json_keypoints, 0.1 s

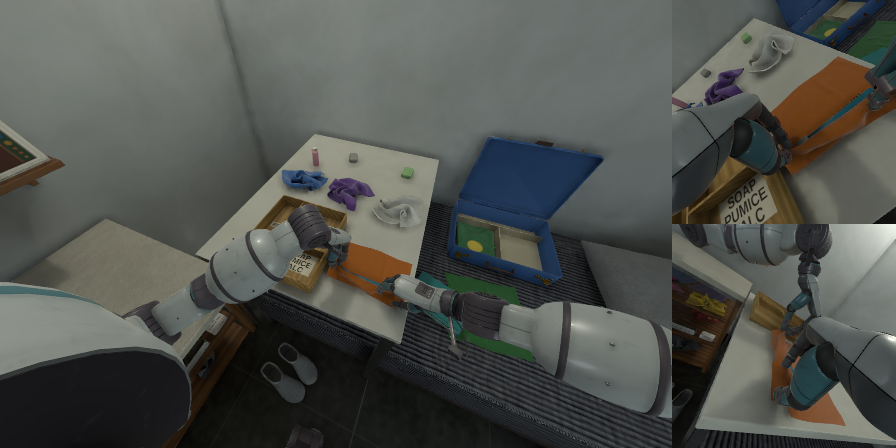R 494 -15 32, 12 38 -92, 26 88 40, 21, tips 18 30 153, 22 88 155, 8 54 93. L 536 179 51, -17 3 -98, -97 18 18, 0, tips 22 -51 152, 30 -69 154, 6 -65 152. Base. Head 22 49. Camera 173 29 689, 61 25 -75, 37 -93 0
{"right": {"points": [479.3, -61.1, 142.0, 488.5, -33.3, 23.8, 499.0, 2.9, 40.3], "thumb": [18.4, 29.6, 153.1], "index": [22.1, 87.7, 155.1], "middle": [8.2, 54.5, 92.8]}, "left": {"points": [556.5, 175.3, 168.7, 526.0, 180.8, 52.3, 545.3, 177.1, 48.8], "thumb": [21.6, -51.3, 151.5], "index": [29.8, -69.0, 154.2], "middle": [5.7, -65.2, 152.3]}, "base": [0.0, 0.0, 0.000], "head": [0.383, 0.849]}

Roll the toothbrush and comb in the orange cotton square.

{"right": {"points": [470.8, -61.8, 138.8, 479.3, -35.6, 19.8, 491.1, 4.9, 38.4], "thumb": [21.4, 24.6, 154.1], "index": [21.3, 88.3, 154.7], "middle": [8.0, 54.4, 92.9]}, "left": {"points": [556.4, 175.3, 168.7, 525.9, 180.8, 52.3, 545.3, 177.1, 48.8], "thumb": [22.7, -62.7, 147.1], "index": [29.3, -58.2, 150.1], "middle": [6.0, -64.5, 152.1]}}
